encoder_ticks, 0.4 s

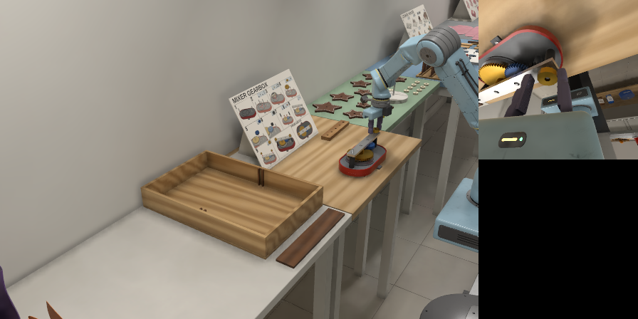R joints -27 33 -51 112 16 60 137, 507 -76 957, 0 0 -100, -24 -97 0, 40. Torso joints 488. Base. Camera -120 1568 1702, 56 -70 -46, -79 -61 -4
1738,2419,1473,3318,2232,2731,3612,40,488,0,0,2048

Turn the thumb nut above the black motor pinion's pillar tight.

1853,2384,1646,3285,2126,2696,3168,40,488,0,0,2048
